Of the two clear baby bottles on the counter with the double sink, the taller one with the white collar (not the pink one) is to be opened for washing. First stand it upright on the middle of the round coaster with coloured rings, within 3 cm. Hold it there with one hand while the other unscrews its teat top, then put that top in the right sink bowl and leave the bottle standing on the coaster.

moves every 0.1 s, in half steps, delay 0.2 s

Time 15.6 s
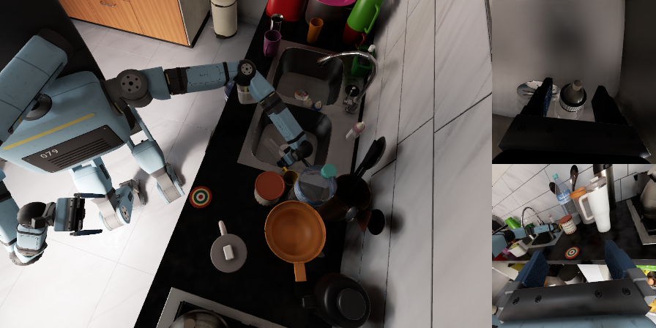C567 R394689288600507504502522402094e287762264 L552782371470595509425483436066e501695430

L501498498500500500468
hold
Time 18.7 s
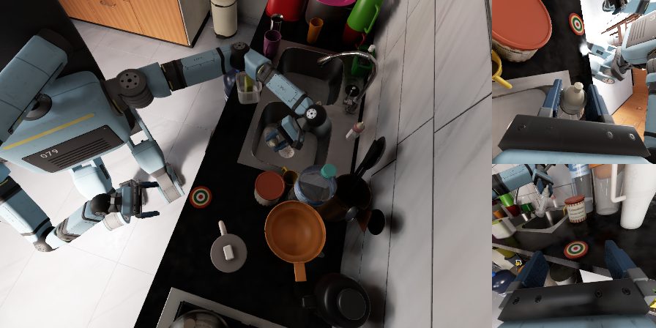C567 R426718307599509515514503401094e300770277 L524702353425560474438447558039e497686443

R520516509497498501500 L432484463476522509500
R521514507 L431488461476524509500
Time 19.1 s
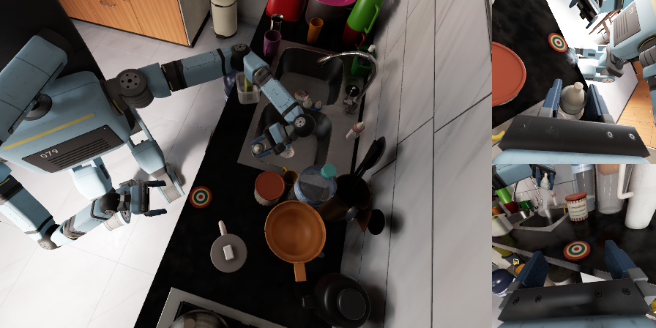C567 R431721310598509515515501401094e303771280 L509698345416550478454457577039e498687442

R517510506498498499500e503500505 L423490458475522511500e508498475
R515510505e510498495 L420492455475522511500e510500470
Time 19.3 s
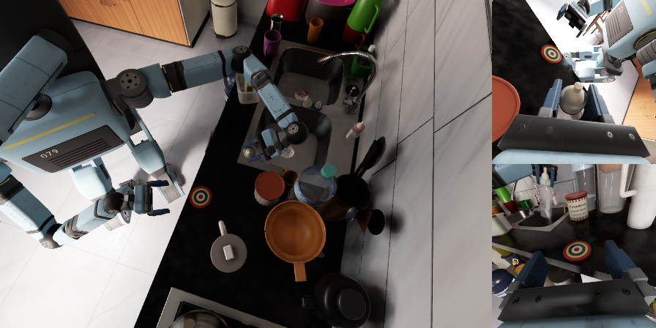C567 R433723310598509515515501401094e304771281 L501697341412544481463463585039e499687440

R514508502e510500495 L415494451476524509500
R513506500e508498501 L413496451476522509500
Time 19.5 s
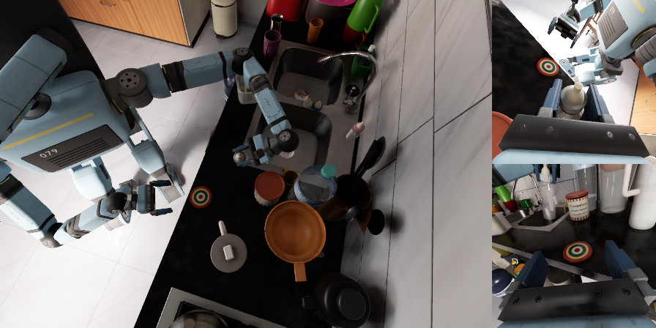C567 R435724311598509516516500401094e305770281 L492696336409539485472470591039e500687437

R510506501e505498504 L410498452478520510500
Re503500503 L412500453479518508500
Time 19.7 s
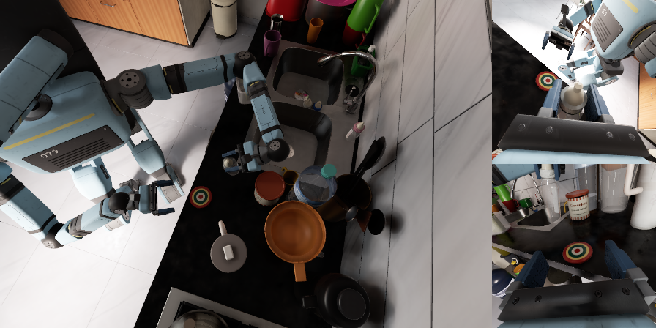C567 R436725311598509516516500401094e306770281 L483696330407535490482479596039e501687433

L417504452481518506500
R500500500 L426512457483516507500
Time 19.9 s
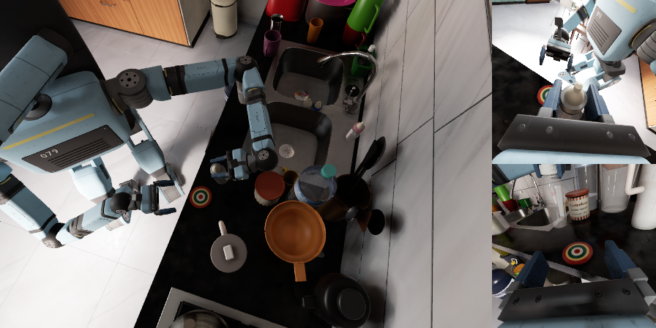C567 R437726311598509516516500401094e307770281 L473696325405531495490486599039e503688428

L438522465485512506500
L459534478491508503500
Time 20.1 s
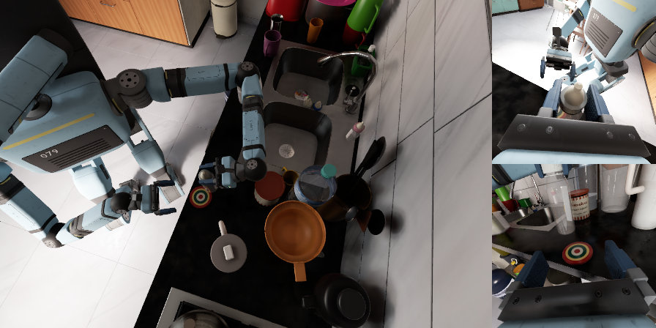C567 R437726311598509516516500401094e307770281 L463696319404528500498493600039e504689421

L477544486495504503500
L490540492
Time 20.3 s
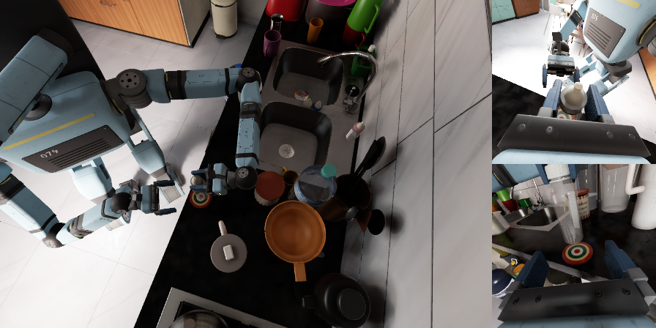C567 R437726311598509516516500401094e307770281 L457699316404527502502498600039e505691416

L496530499
L499516502
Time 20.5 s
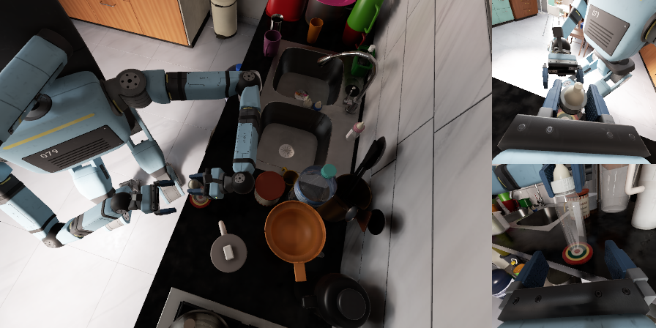C567 R437726311598509516516500401094e307770281 L455704315403526503503500600039e505693414

hold
hold
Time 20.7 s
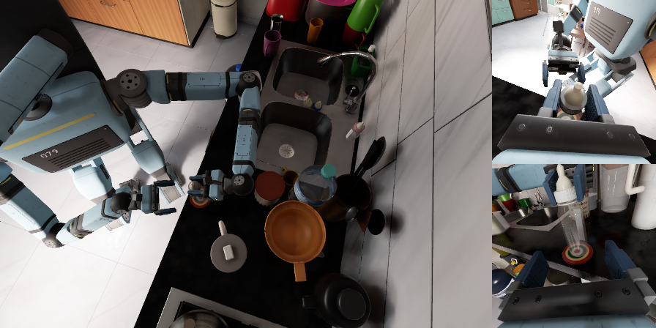C567 R437726311598509516516500401094e307770281 L455707315403526503503500600039e505694413

L500502500500500500518
hold
hold
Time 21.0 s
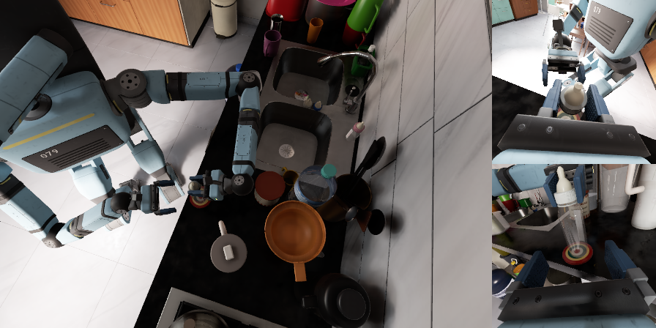C567 R437726311598509516516500401094e307770281 L455707315403526503503500600039e505694413

hold
R502500501 L500500500499500496500
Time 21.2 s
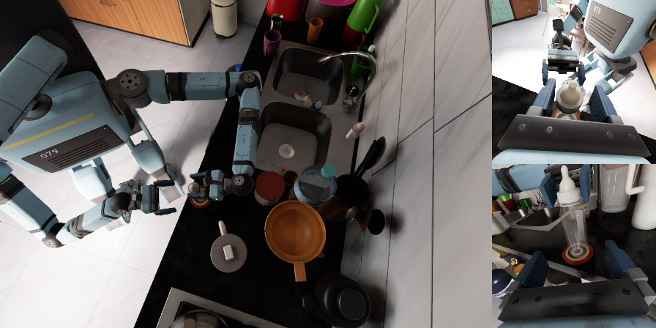C567 R437726311598509516516500401094e307770281 L455707315403526503503500600057e505694413

R514502502 L501502498500500481500
R527504502500500500493 L501504498499500464500
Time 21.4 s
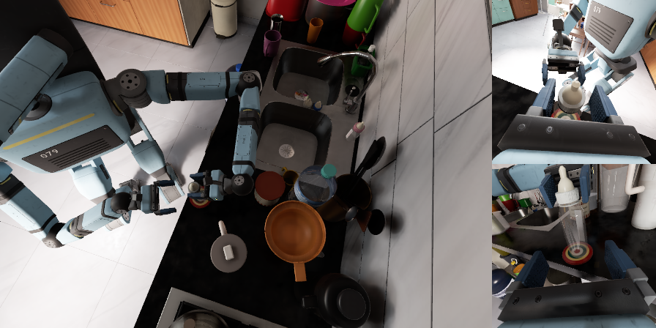C567 R437726311598509516516500401094e307770281 L455708315404526503503500600057e505694413

R536506505 L500508500499500445500
R544508508500500500489 L502508501496502434500
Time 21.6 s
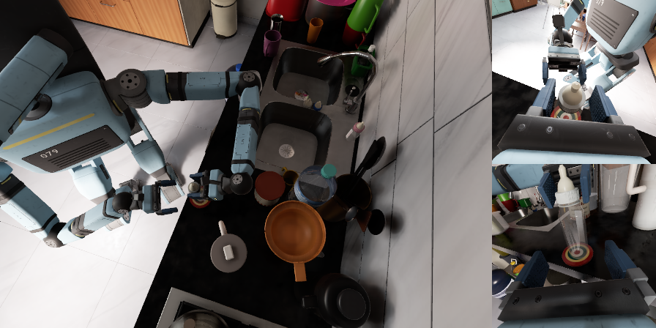C567 R439726312598509516516500401094e308770282 L455708315407536503503500600057e505693413

R548510507 L503506499491506430500
R547510505500500500497e535488507 L504506499485514430500e502468482
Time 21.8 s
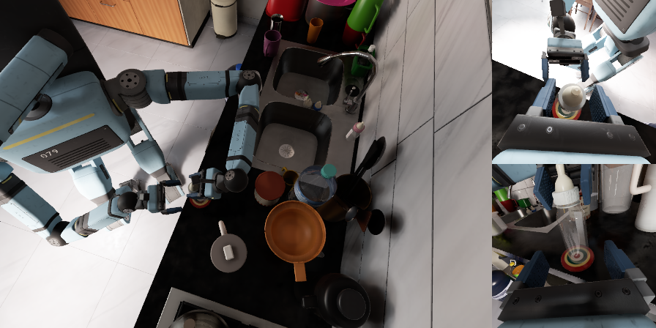C567 R444727312598509516516500401083e311769283 L455709315417556503503500600057e505691413

R542508505e532488506 L506504500476532431500
R538508506e529490509 L507502498471550434500
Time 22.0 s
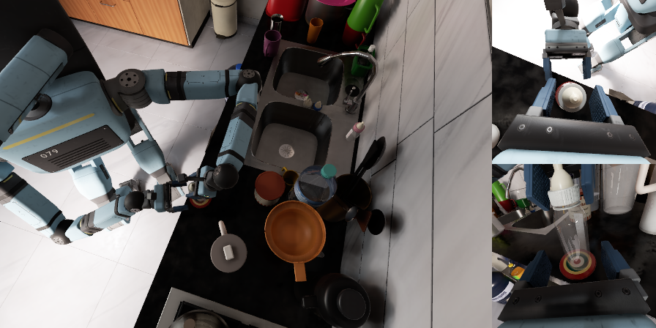C567 R449728313598509516516500401080e316768284 L455710315436576503507502600057e505689411

R532506504e524492510 L507502498473566441500
R528506503500500500496e520492509 L509502499479576447500
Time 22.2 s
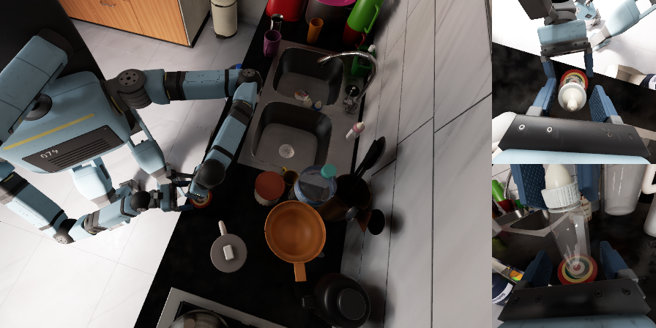C567 R454729314598508516516500401080e319767285 L456710315458591502524508597057e506685408

R522504503e517494506 L506500500484584457500
R516502503500502500470e513494504 L502498501491588470500
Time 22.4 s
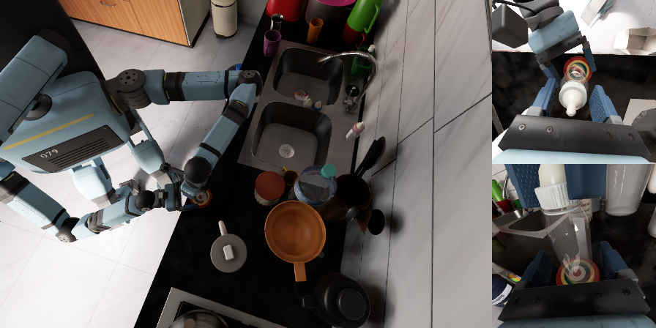C567 R458729314598509516516500401076e322766286 L457710314480598501551509586057e506683405

R508502502e508496502 L500498500496584486500
R502502501e502500501 L501500498499574496500
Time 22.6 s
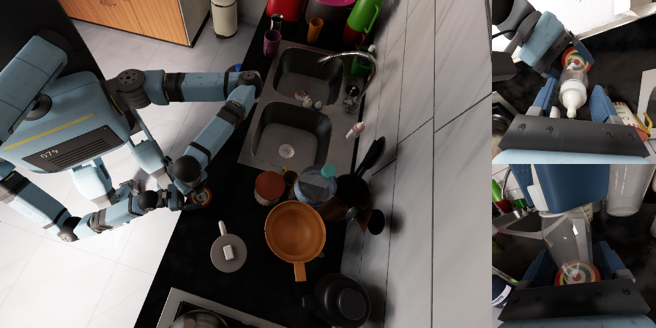C567 R460730315598508516516500401065e324765287 L458710314496600500577503563057e506682402

L500502500500554500500
L500500500500534500475
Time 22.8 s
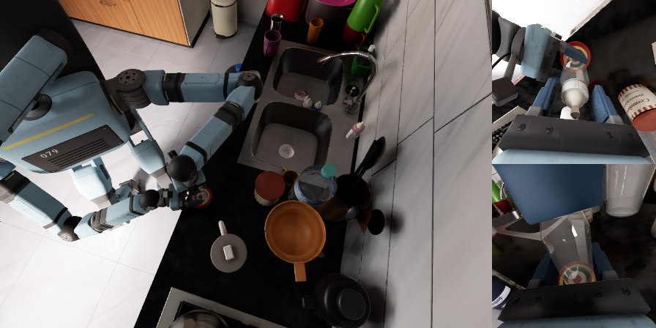C567 R461730315598508515515500401053e325765287 L458710314500600500593500536057e506681400

L500500500500518500500
R500502500500500500490
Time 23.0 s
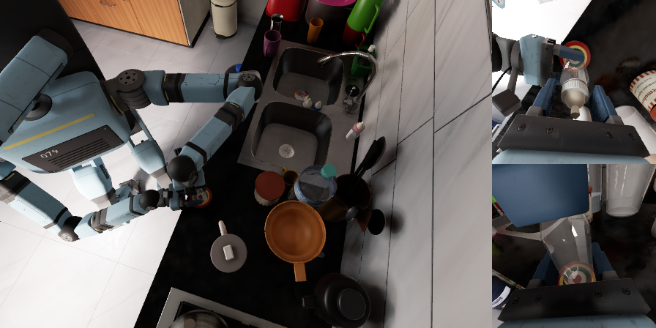C567 R461730315598508515515500401053e325765287 L458710314500600500598500519057e506682400

hold
hold
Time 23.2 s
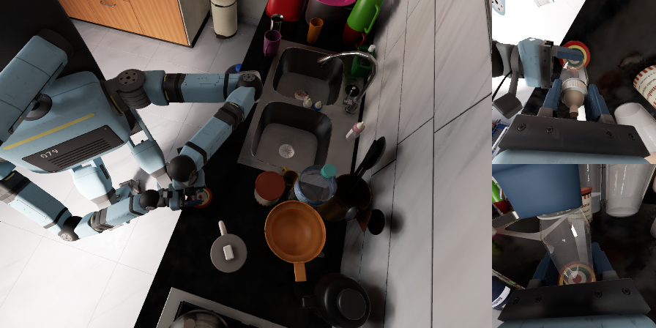C567 R460730315599508515515500401053e325765287 L458710314500600500599500514039e506682400

hold
L500500500500500500490
hold
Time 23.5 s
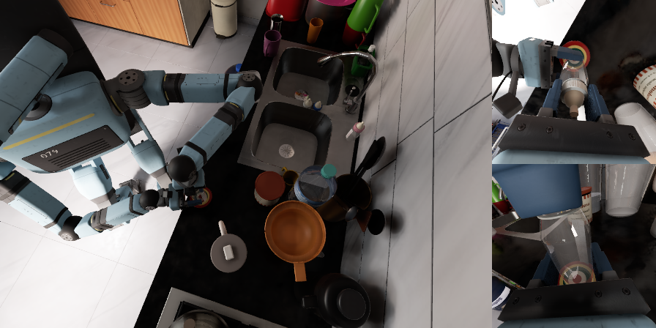C567 R460730315599508515515500401052e325765288 L458710314500600500599500514039e506682400

hold
L500502500499478502500
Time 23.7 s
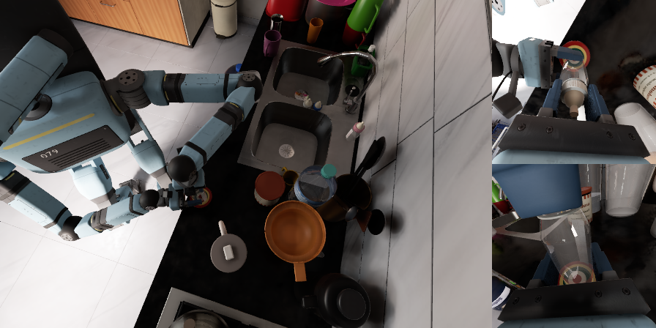C567 R460730315599508515515500401052e325765288 L458710314501600500599499514039e506682400

L500500500499450502500
L501500498500418500500
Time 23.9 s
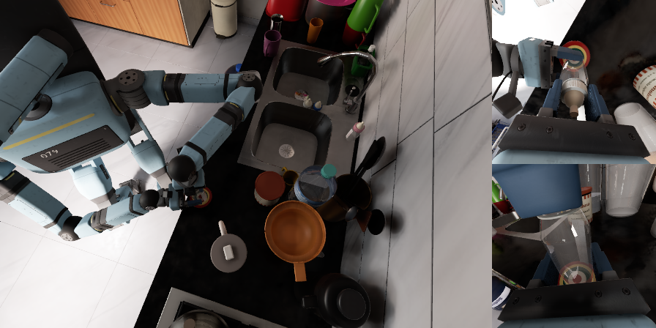C567 R460730315599508515515500401052e325765287 L458710314501600500599499514039e506682400

L501500498500396500500e500494500
L500500500500388500500
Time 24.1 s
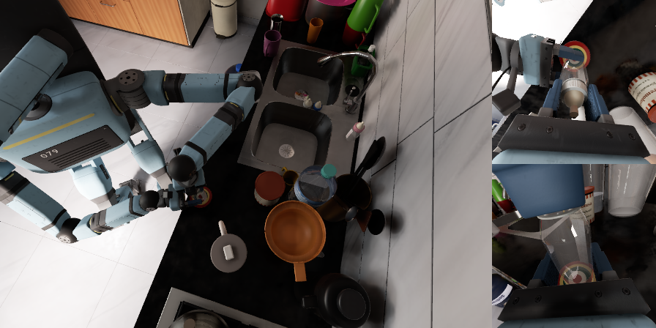C567 R460730315598508518518500402052e325763285 L458710314500600500596500529039e506682400

L500500500500390500500e499490502
L500500500500392500500
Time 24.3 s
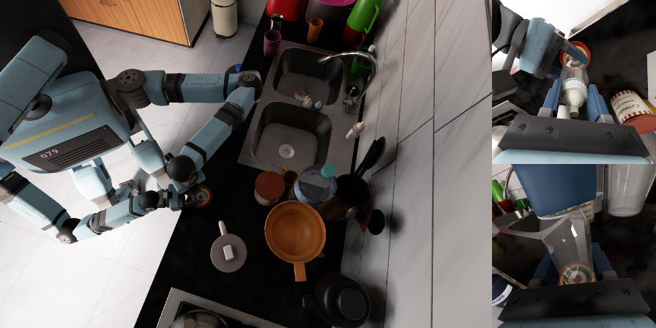C567 R460730315598508517517500401052e325764286 L458710314500600500577500564039e506682400

L500500500499392502500
L500500500499392502500
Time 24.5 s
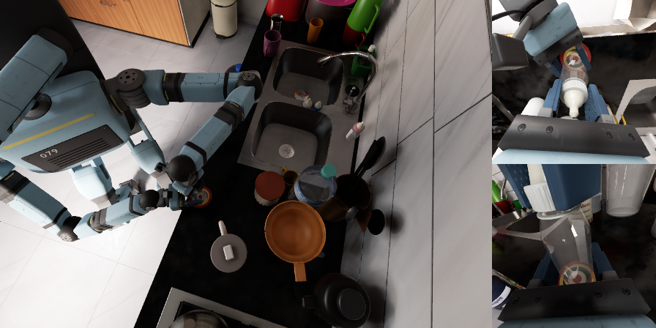C567 R460730315598508516516500401052e325765287 L458710314501600500544500590039e506681400

L500500500500392500500e499490502
L500500500500392500500
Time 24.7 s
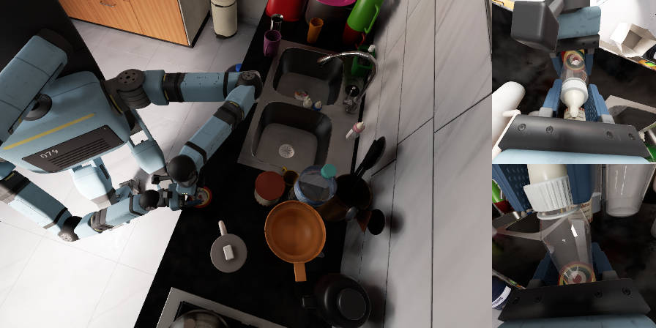C567 R460730315598508515515500401052e325765287 L458710314500600500503500600039e506681401

L500500500500392500500
L500500500499392502500
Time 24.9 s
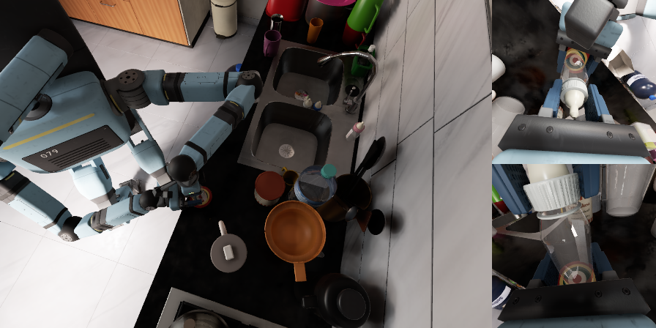C567 R460730315598508515515500401052e325765287 L458710314500600500462500593039e506680401

L500500500500392500500e500494500
L500500500500394500500
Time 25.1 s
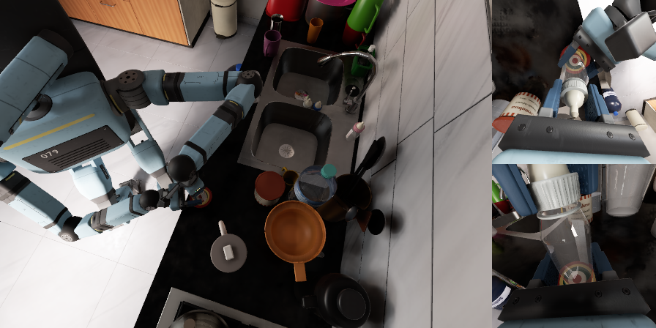C567 R460730315598508515515500401052e325765287 L458710314500600500428500569039e505679401

L500500500500392500500
L500500500499392502500e499490504
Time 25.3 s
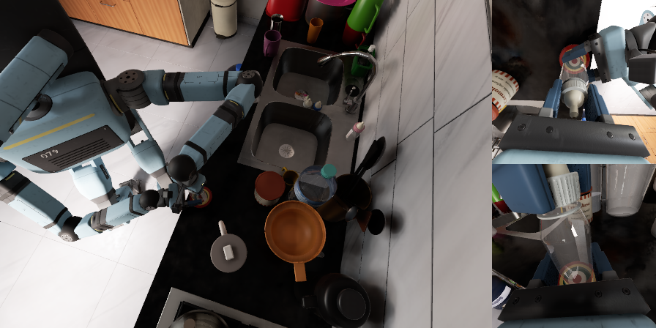C567 R460730315598508515515500401052e325765287 L458709314500600500406500534039e505679401

L501500498499392502500
L501500498500392500500
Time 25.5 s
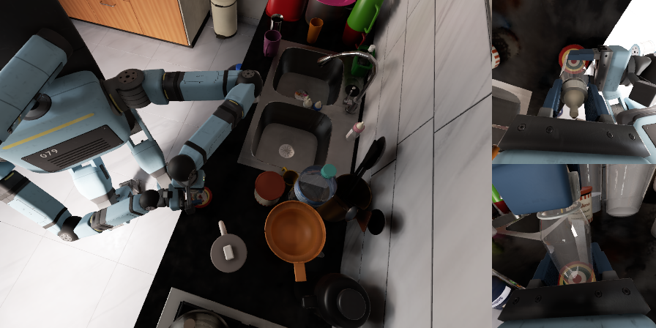C567 R461730315598508515515500401052e325765287 L458709314501600500400501492039e506679401

L501500498500392500500
L500500500500392500500
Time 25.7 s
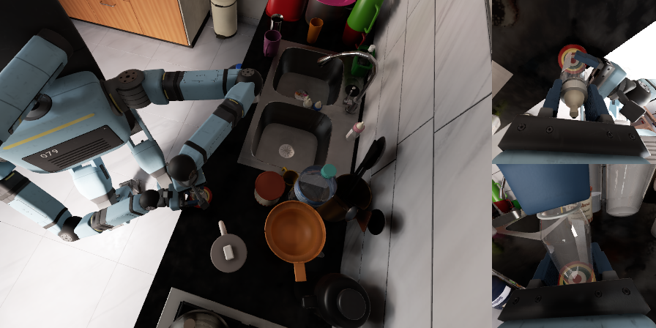C567 R461730315598509515515500401052e325765287 L458709314500600500412500453039e505677401

L500500500500392500500e499490502
L500498500500392500500
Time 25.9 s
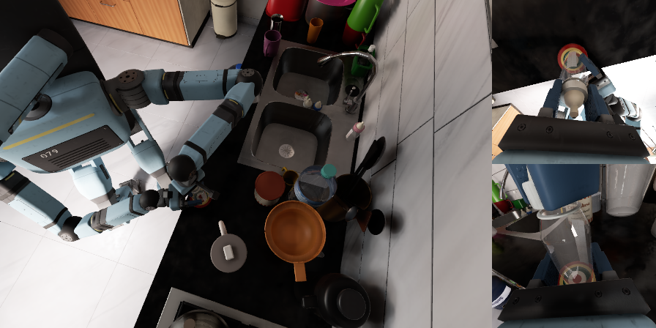C567 R461730315598509515515500401052e325765287 L458709314500600500439500421039e505677401

L500498500500394500500
L500496500500394500500
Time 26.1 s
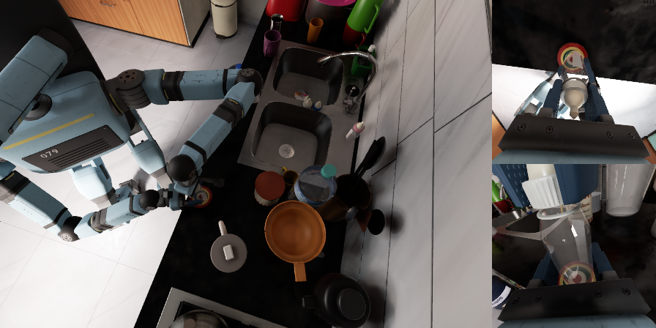C567 R461730315598509515515500401052e325765287 L458709314500600500477500403039e505676401

L500492500500400500500e499488502
L500494500500438500500
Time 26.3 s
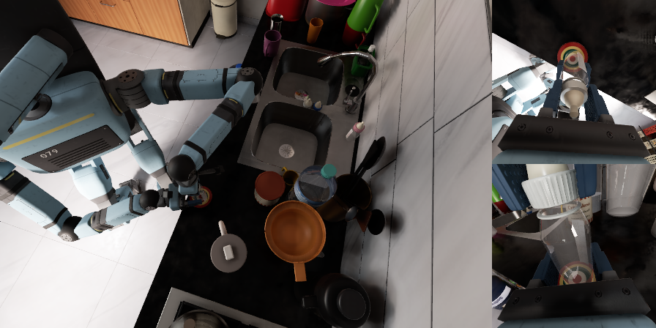C567 R461730315598508515516500401052e325765287 L458709314500600500518500402039e505676401

L500498500500480500500
hold
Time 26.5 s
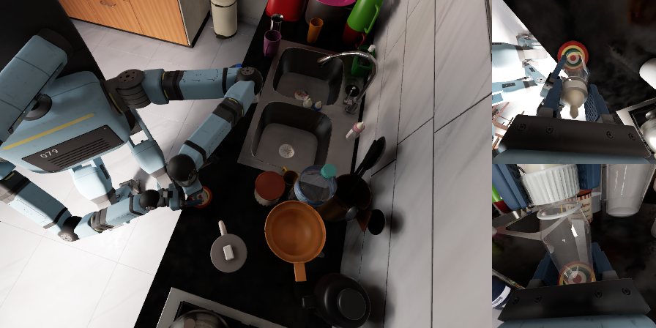C567 R461730315598508515515500401052e325765287 L458708314500600500554500416039e505675401

hold
L511476504498500499500
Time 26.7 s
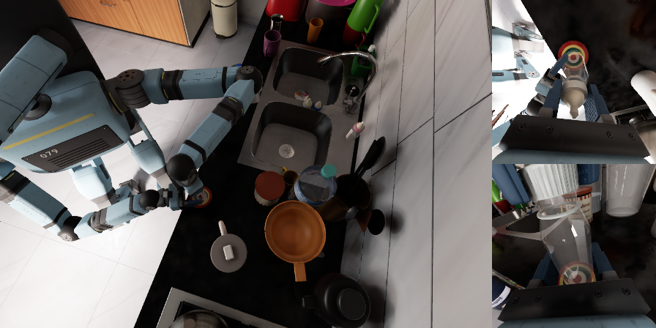C567 R461730315598508515515500401052e325765287 L457708314500600500561500421039e505674401

R501502498500500500533 L526454511497500495500
L555462524494500487500
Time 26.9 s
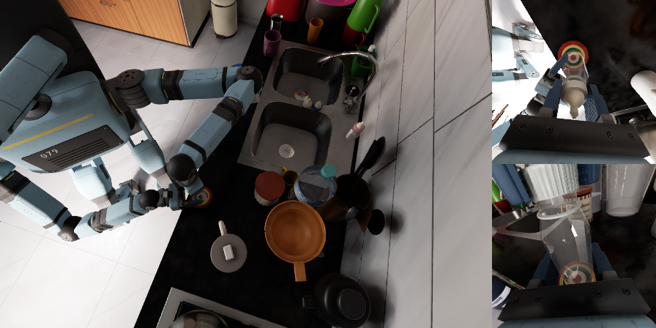C567 R461730315598508515515500401052e325765287 L458708314500600500561500421039e505674401

R500500500 L583480535489500482500
L599492545486500479500
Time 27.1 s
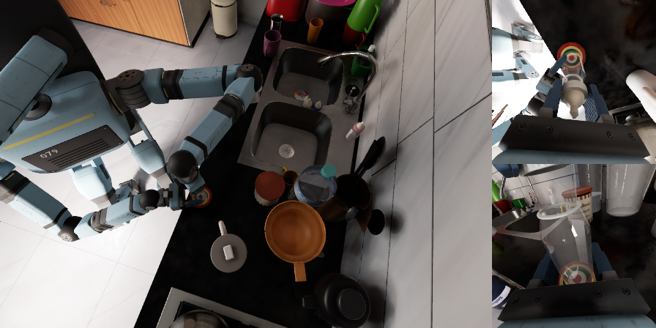C567 R461730315598509515515500401061e325765287 L460703316502600499561498421039e505673404

L603496546487500477500
L601498545487500475500
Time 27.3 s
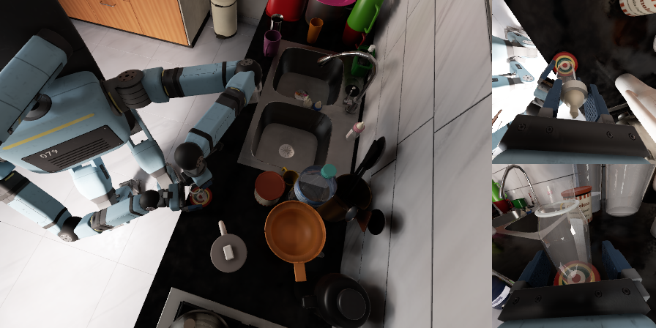C567 R461730315598509515515500401085e325765287 L469700319509600495561491421039e505675412

R496500499 L599500545489500475500
R478498497 L601502545490500480500
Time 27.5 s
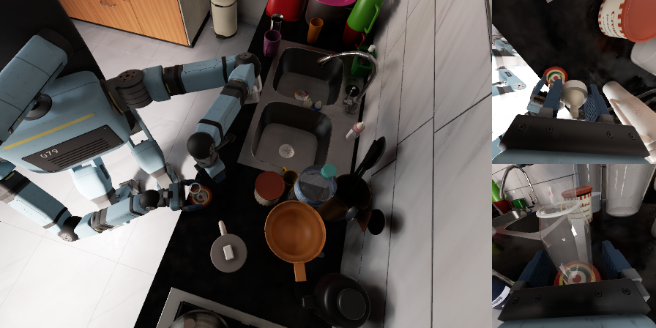C567 R461730315598508515515500401085e325765287 L481700325517598489560481422039e503678422

R454494493499500502506 L601506545491500482500
R430488488 L598510547495498484500
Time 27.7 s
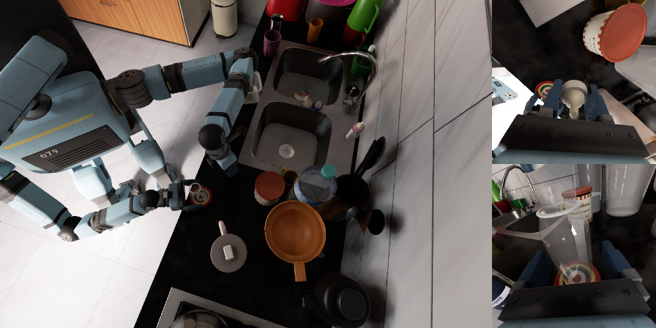C567 R460730315598508515515500401085e325765287 L492700330526595485558472423039e501680431

R414482485500500506509 L597514546497498484500
R410474486499500516500 L598520547500500487500
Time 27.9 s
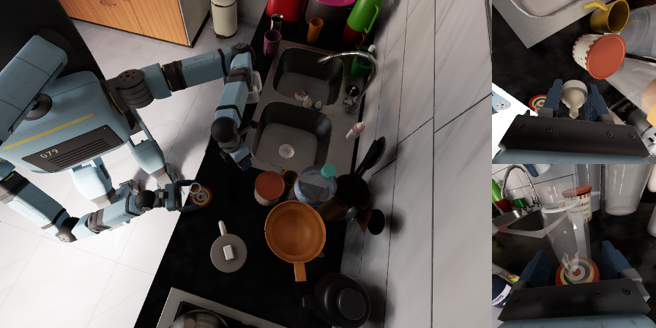C567 R455729314598509515515500401085e321766286 L504700335532593482556466424039e499683440

R413466489496498526500e464478442 L598522547501500490500
R430462490495498530500e487462437 L597528546502498492500
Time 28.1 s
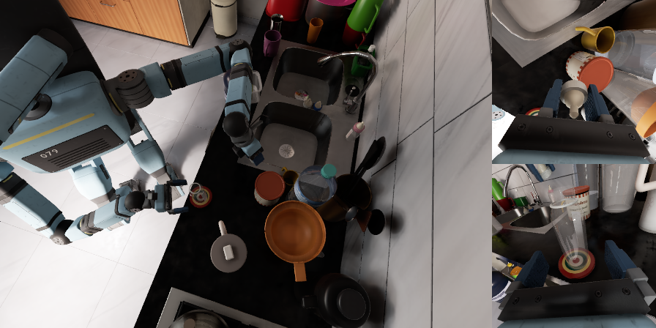C567 R446728312598511515515500401094e314768283 L514702341538591481554462425039e496685446

R448464492495500530500e505456447 L595532545504498493500
R460470493495500528500 L592538547508498496500e489508515
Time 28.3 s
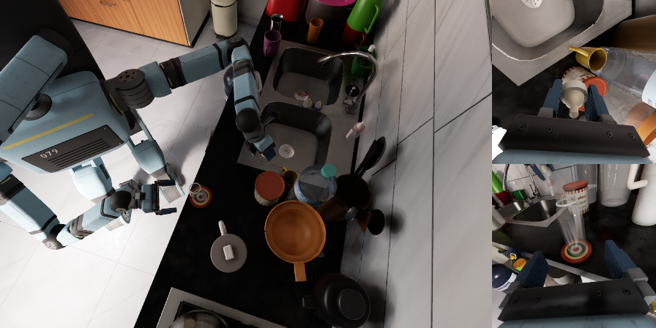C567 R436724311597521515516500401094e310766277 L525704346541589482553460425039e494686451

R466474495496500524500 L588546545508498501500e493508508
R474478496498500520500 L582556539507498504500e495504503
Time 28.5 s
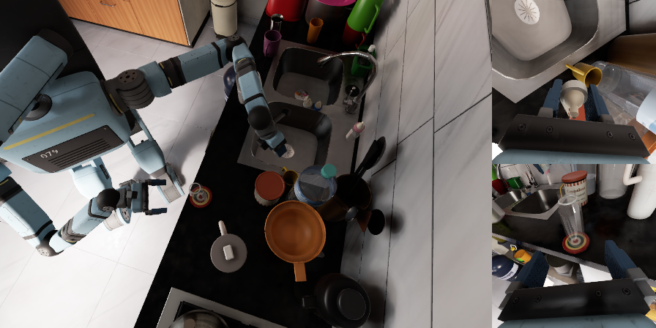C567 R430720310594532515516500401094e310762272 L536708351543589483552460425039e492687454

R480482498498500514500 L574568537506498506500e499500497
R490492499499500508500 L563580533508500509500
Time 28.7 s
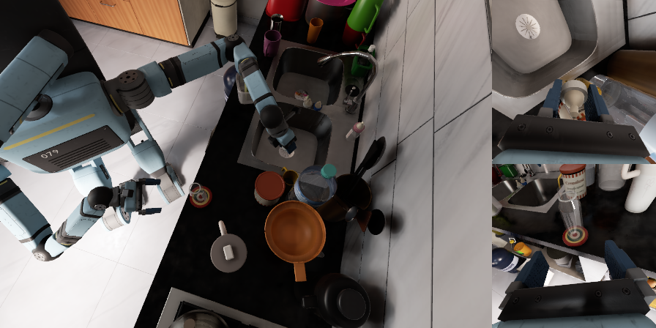C567 R426717309590541514516500401094e311758267 L546713357543589487553463424039e491688455

R498498499 L550590527506500513500
L538600519507500517500
